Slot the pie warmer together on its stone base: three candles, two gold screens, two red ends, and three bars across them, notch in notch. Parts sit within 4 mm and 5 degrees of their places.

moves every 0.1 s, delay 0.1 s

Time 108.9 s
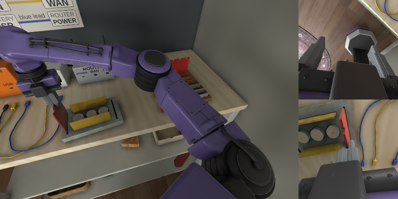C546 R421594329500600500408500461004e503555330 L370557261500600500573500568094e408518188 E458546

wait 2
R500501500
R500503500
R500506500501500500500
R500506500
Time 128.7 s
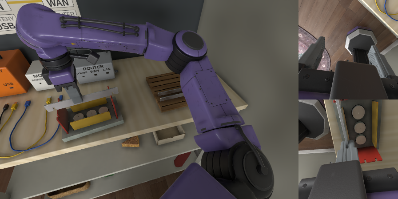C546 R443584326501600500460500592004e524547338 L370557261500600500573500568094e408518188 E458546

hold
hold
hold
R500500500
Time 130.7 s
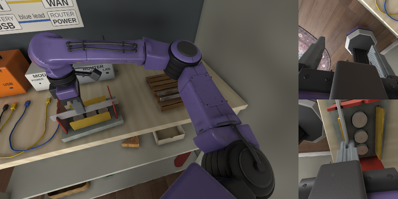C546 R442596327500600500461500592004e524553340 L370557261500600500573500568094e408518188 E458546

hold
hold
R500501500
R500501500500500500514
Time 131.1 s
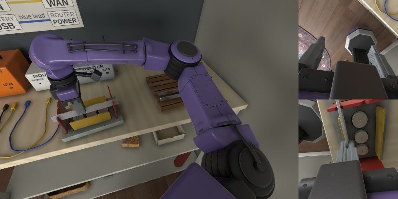C546 R442596327500600500461500592004e524553340 L370557261500600500573500568094e408518188 E458546

hold
hold
R500491500
R501479500
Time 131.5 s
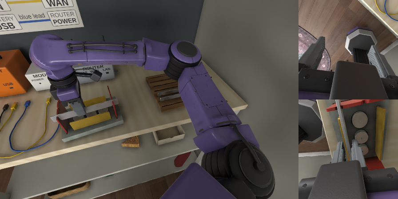C546 R442597327500600500460500592018e524554340 L370557261500600500573500568094e408518188 E458546

R512469505
R528467511500501500500e525485501
R545476518e542493506
R555488522e552502508
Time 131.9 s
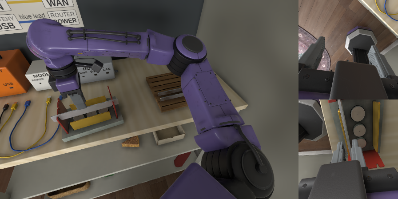C546 R446588328500600500461500592018e528549340 L370557261500600500573500568094e408518189 E458546

R560500524500501499500e557509507
R561507525500502499500e559513504
R560510524e558517501
R560511524499502499500e557520497
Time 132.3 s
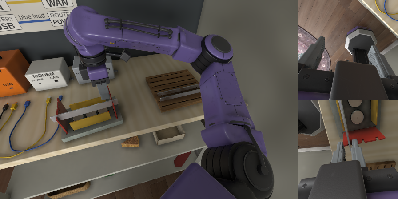C546 R466586337499600501462499593018e547551342 L370557261500600500573500568094e408518188 E458546

R560511524
R561512525
R561512525500501499500
R560511524500502499500
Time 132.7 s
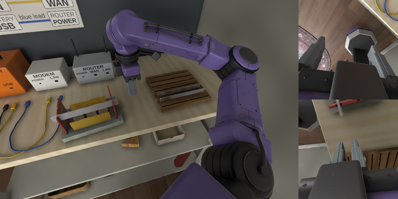C546 R487590346499600500464500593018e568558340 L370557261500600500573500568094e408518188 E458546

R560511524
R560512524500502499500
R560514524
R560516524
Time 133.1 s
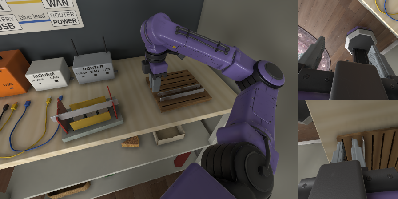C546 R509594355499600500466500594018e585566333 L370557261500600500573500568094e408518188 E458546

R557520523500501499500
R553525521500502499500
R540528515
R524527509
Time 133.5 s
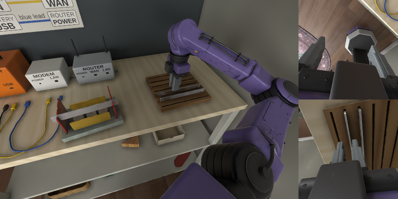C546 R529600364499600500468500595018e597575324 L370557261500600500573500568094e408518188 E458546

R510519504
R503510502
hold
hold
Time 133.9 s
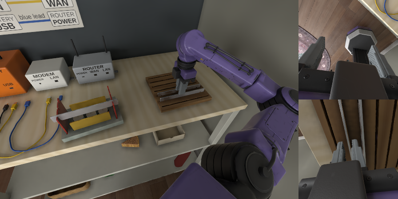C546 R535608366500600500468500595018e600578320 L370557261500600500573500568094e408518188 E458546

hold
R500504500
R500509500
R500512499
R501513500
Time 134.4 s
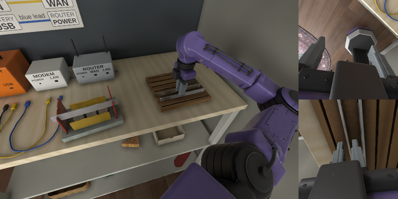C546 R535609366500600500468500595018e601578320 L370557261500600500573500568094e408518188 E458546

R501512500
R500511500
R500507500
hold
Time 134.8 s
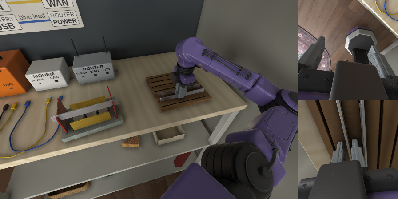C546 R535614366500600500468500595018e601579319 L370557261500600500573500568094e408518188 E458546

R500501500
R500500500501500500482
hold
hold
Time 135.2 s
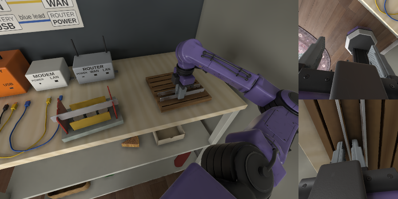C546 R535615366500600500468500595013e601580318 L370557261500600500573500568094e408518188 E458546

hold
hold
hold
R499487499
R497473499
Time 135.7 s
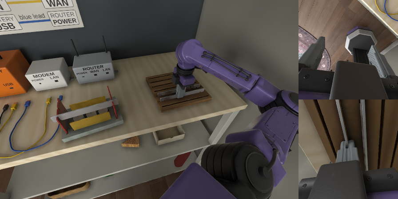C546 R535615366500600500468500595004e601580318 L370557261500600500573500568094e408518188 E458546

R489458496
R478452493
R464455489500499500500
R454462486
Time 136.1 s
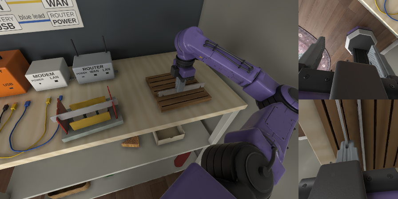C546 R532603365500600501468499595004e598576322 L370557261500600500573500568094e408518188 E458546

R447471484499498500500
R444477483
R443482482500498500500e461477525
R442484481e459480523
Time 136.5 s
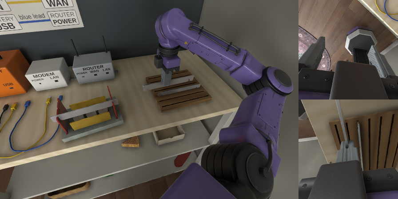C546 R514591360500600500467500594004e587567332 L370557261500600500573500568094e408518188 E458546

R441486481500498501500
R441486481
R441486482
R441485482500499501500
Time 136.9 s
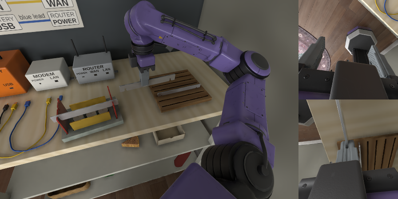C546 R493586353500600500465500594004e571559339 L370557261500600500573500568094e408518188 E458546

R441486482500498500500
R441486482e445483504
R441486482501499501500
R441488482501499501500
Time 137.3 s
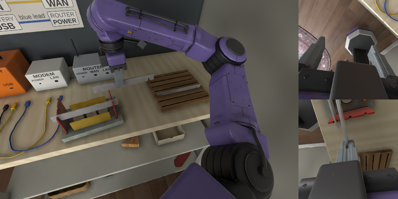C546 R472581346501600500463501593004e552551342 L370557261500600500573500568094e408518188 E458546

R441492482501498501500
R442498482e444495490
R447511484500499501500
R455524487500499501500
